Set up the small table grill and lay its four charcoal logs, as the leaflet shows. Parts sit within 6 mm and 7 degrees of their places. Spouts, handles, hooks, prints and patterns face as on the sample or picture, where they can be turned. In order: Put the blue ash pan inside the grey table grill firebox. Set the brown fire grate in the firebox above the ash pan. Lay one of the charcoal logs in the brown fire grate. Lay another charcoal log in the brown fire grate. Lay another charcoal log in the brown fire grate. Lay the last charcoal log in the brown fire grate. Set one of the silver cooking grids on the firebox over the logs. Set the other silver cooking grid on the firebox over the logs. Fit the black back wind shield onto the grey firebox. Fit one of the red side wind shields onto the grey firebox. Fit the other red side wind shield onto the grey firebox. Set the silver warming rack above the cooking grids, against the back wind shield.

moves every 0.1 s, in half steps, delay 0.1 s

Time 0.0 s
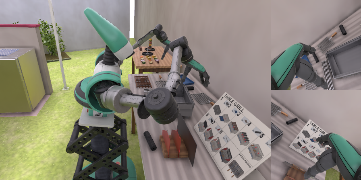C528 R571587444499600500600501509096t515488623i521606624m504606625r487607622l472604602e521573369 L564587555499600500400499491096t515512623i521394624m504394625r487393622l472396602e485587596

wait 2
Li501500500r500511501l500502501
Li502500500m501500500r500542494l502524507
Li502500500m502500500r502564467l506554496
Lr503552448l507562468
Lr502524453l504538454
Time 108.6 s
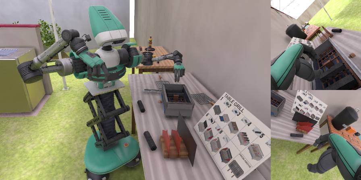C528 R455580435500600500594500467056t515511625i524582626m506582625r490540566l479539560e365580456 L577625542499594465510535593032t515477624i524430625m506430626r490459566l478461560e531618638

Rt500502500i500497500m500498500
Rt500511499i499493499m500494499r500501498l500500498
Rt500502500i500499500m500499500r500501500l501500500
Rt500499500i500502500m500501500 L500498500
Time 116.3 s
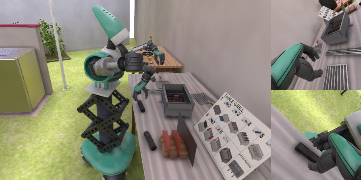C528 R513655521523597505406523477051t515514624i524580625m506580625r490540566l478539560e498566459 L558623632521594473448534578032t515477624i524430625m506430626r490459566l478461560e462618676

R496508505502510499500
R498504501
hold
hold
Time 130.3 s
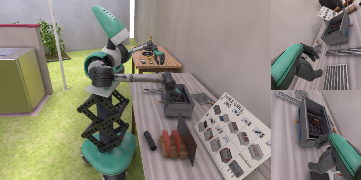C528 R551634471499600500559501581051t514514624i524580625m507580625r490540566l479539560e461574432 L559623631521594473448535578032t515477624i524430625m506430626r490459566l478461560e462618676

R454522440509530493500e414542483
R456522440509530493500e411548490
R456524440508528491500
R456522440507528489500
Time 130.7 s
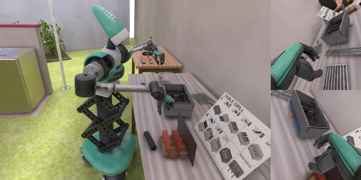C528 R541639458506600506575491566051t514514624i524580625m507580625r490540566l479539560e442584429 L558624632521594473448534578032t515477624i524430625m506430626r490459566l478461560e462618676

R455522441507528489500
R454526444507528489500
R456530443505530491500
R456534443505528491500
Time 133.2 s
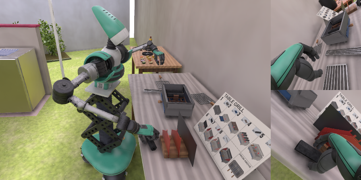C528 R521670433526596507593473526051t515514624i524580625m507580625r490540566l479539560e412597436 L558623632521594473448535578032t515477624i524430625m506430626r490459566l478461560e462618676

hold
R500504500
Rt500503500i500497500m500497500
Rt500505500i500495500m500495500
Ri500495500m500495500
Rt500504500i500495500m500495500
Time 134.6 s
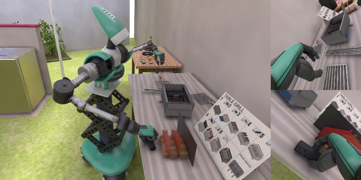C528 R521670432526596507593473526032t515520624i524567626m507567626r490540566l479539560e412597436 L558623632521594473448535578032t515477624i524430625m506430626r490459566l478461560e462617676

Rt504539485i497482493m499482492
R500498500t504537486r500500497l501500497
R500496500t504537486i497480493m499481492r500500497l501501497
R500488500
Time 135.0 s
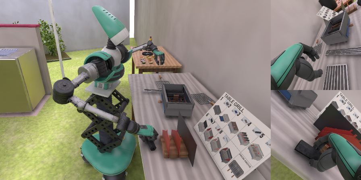C528 R521670432526596507593473526027t515524624i523566625m506566625r490540562l479539556e412597436 L558623631521594473448534578032t515477624i524430625m506430626r490459566l478461560e462617676

R500480500r500500497l500500498e494486499
R500470500t504537485r500500497l500500498e491486502
R500462503
R500458500
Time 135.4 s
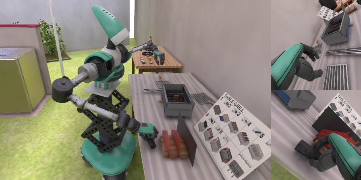C528 R521665432526596507593473526027t515524624i522566625m506566625r491540559l479540553e411595436 L558623631521594473448534578032t515477624i524430625m506430626r490459566l478461560e462617676

R500462500r499501498l500501498
R500474500
R500482500
Rr500502499l500501499
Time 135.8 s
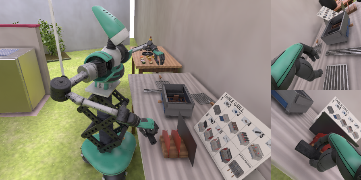C528 R521659432526596507593473526027t515524624i522566625m506566625r490541557l478541551e409594437 L558623632521594473448534578032t515477624i524430625m506430626r490459566l478461560e462617676

hold
hold
R502492503
R503482508500498500500
R505468516500496500500
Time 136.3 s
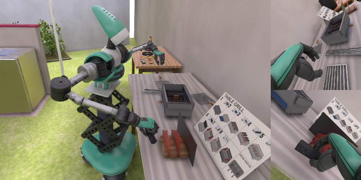C528 R521657433526596507593473526027t515524624i522566625m506566625r490543556l478542551e409594437 L558623631521594473448534578032t515477624i524430625m506430626r490459566l478461560e462617676

R506456524500492500500
R511442537502488499500e500500500
R515434549502484499500e508504497
R518436562502480499500
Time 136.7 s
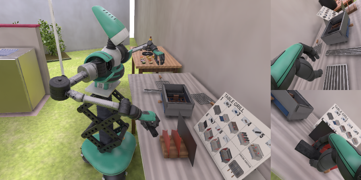C528 R522648438526596509591472531027t515524624i522566625m506566625r490543556l478542551e408593437 L558623631521594473448534578032t515477624i524430625m506430626r490459566l478461560e462618676

R519444571502476499500
R521456580502472499500
R522462581500470497500t503537486i499480493
R522466581502468499500
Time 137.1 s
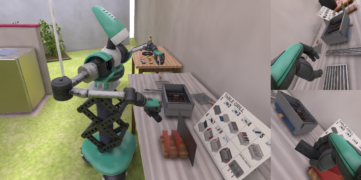C528 R527636453525596514584471546027t515524624i522566625m506566625r490543556l478542551e413592435 L558623631521594473448534578032t515477624i524430625m506430626r490459566l478461560e462617676

R523468578502468499500
R525470574502468499500
R528470569502468499500
R532470564502470499500
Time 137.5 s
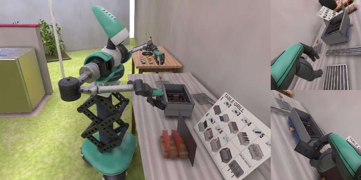C528 R532629470522596520570470565027t514524624i524566625m506566625r490543556l478542551e424590431 L558623631521594473448534578032t515477624i524430625m506430626r490459566l478461560e462617676

R535472562502470499500
R541476557503468498500
R547484555503468498500e590476499
R553490552502468499500e600478509
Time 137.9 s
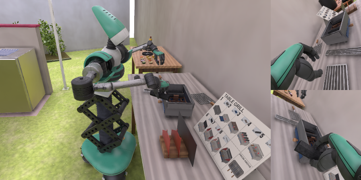C528 R540624484517595526553469579027t514524624i525566625m506566625r490543556l478542551e441588428 L558623631521594473448534578032t515477624i524430625m506430626r490459566l478461560e462617676

R560494552502470499500e606486516
R564504554503470500500
R569510553502470499500
R571516556502470499500
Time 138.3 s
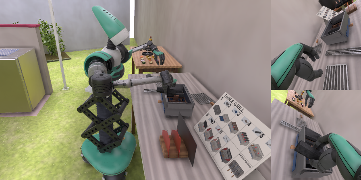C528 R552623495511594531532467589027t514524624i525566625m506566625r490543556l478542551e464584432 L558624632521594473448534578032t515477624i524430625m506430626r490459566l478461560e462618676

R570522557502472499500
R567528554502474499500
R561534549502478499500t505537485
R546534540502484499500
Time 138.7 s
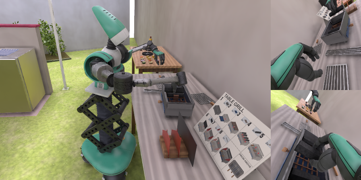C528 R567627507504594534512466593027t514524624i525566625m506566625r490543556l478542551e487587443 L559623632521594473448534578032t515477624i524430625m506430626r490459566l478461560e462618676

R532528531502488499500
R519520518499492498500
R509514508
R504508502
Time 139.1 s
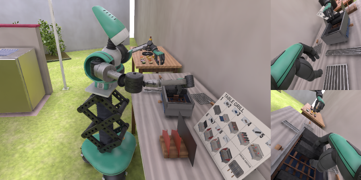C528 R575634514500594535502465594027t514524624i525566625m506566625r490543556l478542551e498591454 L559623632521594473448534578032t515477624i524430625m506430626r490459566l478461560e462618676

hold
hold
hold
R499498498500502500500
R499498498500504500500
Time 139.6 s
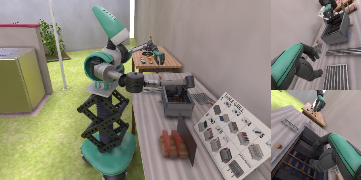C528 R576635514501594535502465594027t514524624i525566625m506566625r490543556l478542551e499591454 L558623632521594473448534578032t515477624i524430625m506430626r490459566l478461560e462618676

R498504497502506499500
R498510497500506497500t506537485
R498524497499506498500
R500538497500504500500
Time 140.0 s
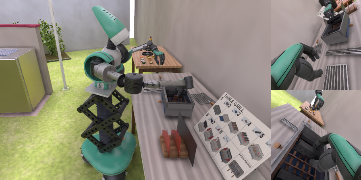C528 R575636514503594535505465594027t514524624i525566625m506566625r490543556l478542551e497592452 L558623631521594473448534578032t515477624i524430625m506430626r490459566l478461560e462618676

R500548500
R500548500
R500540500
R500530500
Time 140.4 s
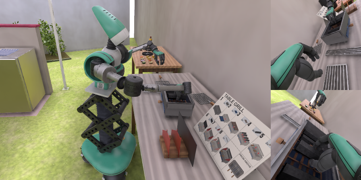C528 R575646514503594535507465593027t515524624i525566625m506566625r490543556l478542551e497596453 L559623632521594473448534578032t515477624i524430625m506430626r490459566l478461560e462618676

R500518500
R500510500
hold
hold
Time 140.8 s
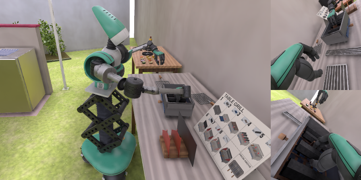C528 R575651514503594535507465593027t515524624i525566625m506566625r490543556l478542551e497598454 L558623632521594473448534578032t515477624i524430625m506430626r490459566l478461560e462618676

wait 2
Rt504529491i497485495m499485494
Rt501510498i499495499m500495498
Rt500499500i500501500m500501500
Ri501501500
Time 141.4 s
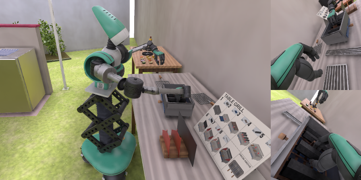C528 R575651514503594535507465593028t516523624i524566625m506566625r490543556l478542551e497598454 L558623631521594473448534578032t515477624i524430625m506430626r490459566l478461560e462618676

Rt500499500i500502500m500502500
R498500501t500499500i500502500m500503500
Ri500502500
R499496498m500503500
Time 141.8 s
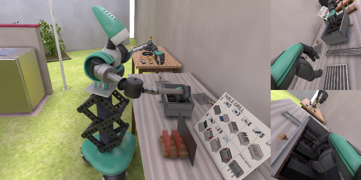C528 R575651514503594535507465593032t515521624i524569626m506567625r490543556l478542551e497598453 L558623631521594473448534578032t515477624i524430625m506430626r490459566l478461560e462618676

R499492496m500503500
R499484493
R500476490
R499462486i500501500r500500501l500500501
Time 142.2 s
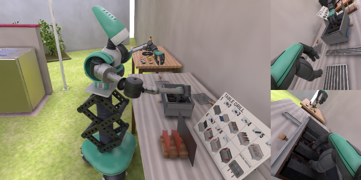C528 R575649513503594535507465593035t515520624i525570626m506571625r490543556l478542551e497598453 L558623632521594473448534578032t515477624i524430625m506430626r490459566l478461560e462618676

R497452482t500502500r500500503l500499504
R498446481r500499503l501497504
R497448482t500502500i499500500r500498507l500499504
R499458486t500502500
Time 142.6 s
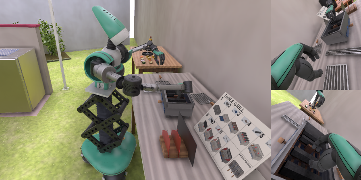C528 R575640509503594535507465593034t515521624i525571626m506571625r490542559l478540554e495594451 L558623631521594473448534578032t515477624i524430625m506430626r490459566l478461560e462618676

R498474491r500500504l500500502e499482498
R499486496r500500502
Rr500500502l501500502
R500500500
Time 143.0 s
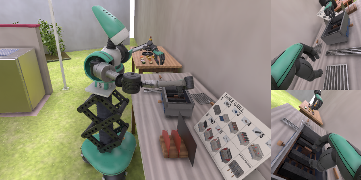C528 R575633507503594535507465593032t515523624i524571626m506571625r490541564l478540557e495590450 L558623631521594473448535578032t515477624i524430625m506430626r490459566l478461560e462617676

Rl500500502
Lt500502500i500497500m500497500
R495496496500502500500 Lt500508500i500491500m500492500
R490490490498504501500 Lt500513500i500486500m500487500
R480482477497510500500l501500501 Lt500517500i500484500m500484500
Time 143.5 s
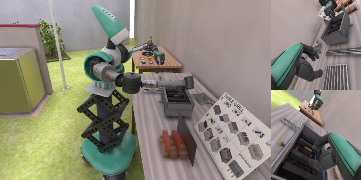C528 R574633507503594535508465593032t515523624i524571626m506571625r490541566l478540559e494590450 L559623632521594473448534578038t515479625i524427625m506426626r490459566l478461560e462617676

R470474468496514501500 Lt500518500i500483500m500483500
R457466457496520501500 Lt500514500i500487500m500487500
R448460449494524502500
R443458443494526502500
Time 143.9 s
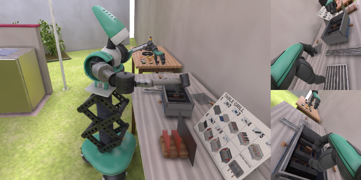C528 R568628500507595531518468593032t515523624i524571626m506571625r490541566l479540560e484586442 L559623632521594473448535578078t515500625i524406625m506407626r490459566l478461560e462617676

R442458438494528502500
R442458438492528503500
R442458441492528503500
R442458441494528505500
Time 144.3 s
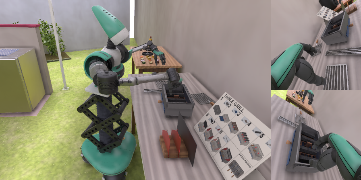C528 R556619487511596524537473589032t515523624i524571626m506571625r490541566l479540560e465582432 L558623631521594473448535578084t515503625i524404625m506404626r490459566l478461560e462617676

R444458440494528505500
R444458440494526505500
R444460440494526505500
R444462440495528506500
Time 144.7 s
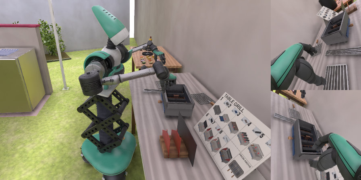C528 R544610474513598517556479580032t515523624i524571626m506571625r490541566l479540560e446582429 L558623632521594473448535578084t515503625i524404625m506404626r490459566l478461560e462617676

R444462440495528506500
R444464440493528508500
R444466440493528508500
R445466439495528506500
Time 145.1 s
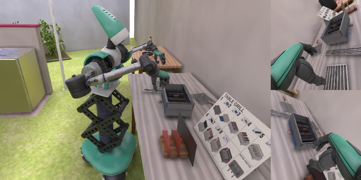C528 R531602461512599510573484567032t515523624i524571626m506571625r490541566l479540560e432586429 L558623631521594473448535578084t515503625i524404625m506404626r490459566l478461560e462617676

R445466439495528506500
R444468440496526508500
R444468440496526508500e473518508
R445470439496528508500e478518507
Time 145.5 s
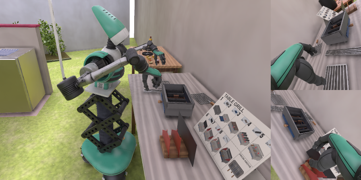C528 R519595448509599505586490551032t515523624i524571626m506571625r490541566l479540560e423589431 L558623631521594473448535578084t515503625i524404625m506404626r490459566l478461560e462617676

R446470440496528508500e481514507
R448468442496526508500e486510508
R449472444498526507500e491508505
R458478452498522507500
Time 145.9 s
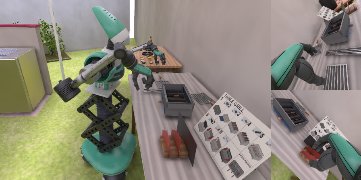C528 R506589435504600501595496532032t515523624i524571626m506571625r490541566l479540560e418593433 L558623631521594473448535578084t515503625i524404625m506404626r490459566l478461560e462618676

R466484463498516507500
R479490476498510504500
R489492486498506501500
R495496494
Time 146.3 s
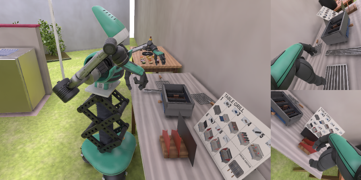C528 R498585426500600500598500519032t515523624i524571626m506571625r490541566l479540560e417594433 L558623631521594473448534578084t515503625i524404625m506404626r490459566l478461560e462618676

hold
hold
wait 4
L497498500
hold
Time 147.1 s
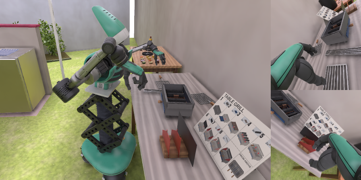C528 R498585426500600500598500518032t515523624i524571626m506571625r490541566l479540560e417594433 L558623631521594473448534578084t515503625i524404625m506404626r490459566l478461560e462618676

L500500500
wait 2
L500498503
L499498506503500500500
L500500510506500501500
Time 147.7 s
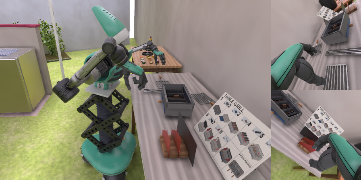C528 R498585426500600500598500518032t515523624i524571626m506571625r490541566l479540560e417594433 L558623632521594473448534578084t515503625i524404625m506404626r490459566l478461560e462618676

L501500517508498501500e495482506
L501498524510498500500e492474509
L501496527513500500500e497472510
L502494532516500501500e500470510
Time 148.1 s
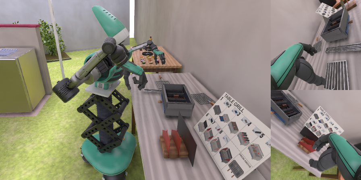C528 R498584426500600500598500518032t515523624i524571626m506571625r490541566l479540560e417593433 L558623635521595478447530580084t515503625i524404625m506404626r490459566l478461560e461614677

L504492535517500502500e501464512
L503490536520502503500e504458512
L505486536521502501500e509456511
L508482534523504500500e509452511
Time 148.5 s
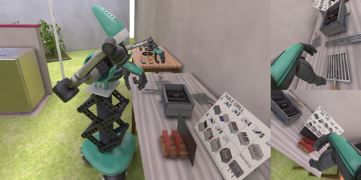C528 R498585426500600500598500518032t515523624i524571626m506571625r490541566l479540560e417593433 L559622643520598490448519583084t515503625i524404625m506404626r490459566l478461560e462607679

L509480531524506502500e516452511
Re502500499 L512478529524506502500e519452508
L517476522524508502500e522450506
L519476515524512502500e534452504
